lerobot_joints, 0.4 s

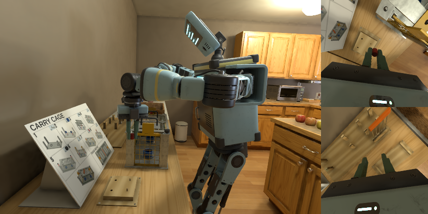R joints 137 65 -123 127 -108 84 96, 435 -363 1121, 42 -29 -86, -58 -81 -1, 40. L joints 97 55 -86 93 -93 92 -39, 490 342 1036, 0 1 -100, -98 -22 0, 15. Torso joints 506. Base. Camera 455 997 1270, -11 -98 -17, -99 10 5
{"right_j1.pos": 137.0, "right_j2.pos": 64.6, "right_j3.pos": -122.5, "right_j4.pos": 126.6, "right_j5.pos": -107.7, "right_j6.pos": 84.2, "right_j7.pos": 96.0, "right_grip.pos": 37, "left_j1.pos": 96.6, "left_j2.pos": 54.8, "left_j3.pos": -85.7, "left_j4.pos": 93.3, "left_j5.pos": -92.5, "left_j6.pos": 91.7, "left_j7.pos": -39.0, "left_grip.pos": 14, "t1.pos": 506.4, "forward.pos": 0.0, "left.pos": 0.0, "turn_left.pos": 0.0}

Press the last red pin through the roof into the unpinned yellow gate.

{"right_j1.pos": 137.1, "right_j2.pos": 64.6, "right_j3.pos": -122.5, "right_j4.pos": 126.6, "right_j5.pos": -107.7, "right_j6.pos": 84.2, "right_j7.pos": 96.0, "right_grip.pos": 37, "left_j1.pos": 101.8, "left_j2.pos": 52.7, "left_j3.pos": -82.1, "left_j4.pos": 103.5, "left_j5.pos": -87.2, "left_j6.pos": 98.9, "left_j7.pos": -35.9, "left_grip.pos": 0, "t1.pos": 506.3, "forward.pos": 0.0, "left.pos": 0.1, "turn_left.pos": 0.0}
